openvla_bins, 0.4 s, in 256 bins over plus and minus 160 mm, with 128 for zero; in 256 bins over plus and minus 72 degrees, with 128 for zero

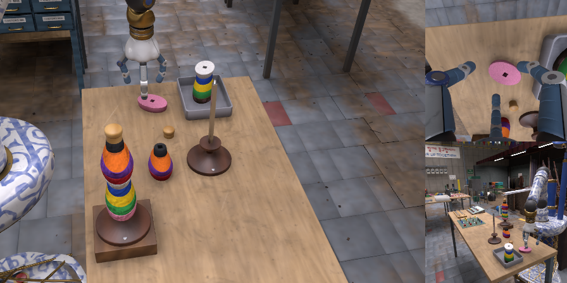R -186 -156 1273, -7 74 67, 93 29 -23, 81, tips 0 -48 147, 42 24 147, -42 24 147. Base. Camera 1610, 6 -74 -67

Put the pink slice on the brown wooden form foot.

126 134 133 128 128 128 144 128 128 128 128 128 128 128 128 128 128 128 128
